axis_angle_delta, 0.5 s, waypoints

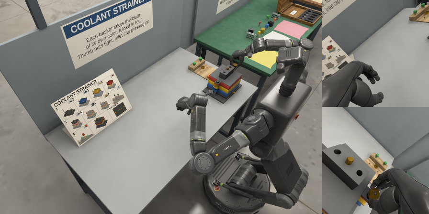R 412 -285 163, 1 0 -100, 99 17 1, 21, tips 14 29 124, 24 64 126, 6 64 125, -9 40 59, -21 39 53. L 397 280 163, -1 -9 -100, -99 17 0, 28, tips 15 -25 124, 24 -68 125, 6 -69 125, -10 -40 66, -22 -39 59. Base. Camera -93 1021 1188, 45 -48 -75, -73 -68 0

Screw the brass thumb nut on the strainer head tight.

right position: 0.0 0.0 0.0; rotation: 0.01 0.00 -1.00 19.7; gripper: 0.6; thumb: 0.3 2.8 -1.0; index: -0.3 -1.7 -0.5; middle: 0.0 -1.3 -0.6; ring: -0.1 0.2 -0.3; little: 0.0 0.1 -0.2
left position: 0.0 0.0 0.0; rotation: -0.81 0.59 -0.01 0.1; gripper: 2.9; thumb: 0.0 0.0 0.0; index: 0.0 0.1 0.0; middle: 0.0 0.1 0.0; ring: 0.0 0.0 0.0; little: 0.1 0.0 -0.1
base: 0.0 0.0 0.0
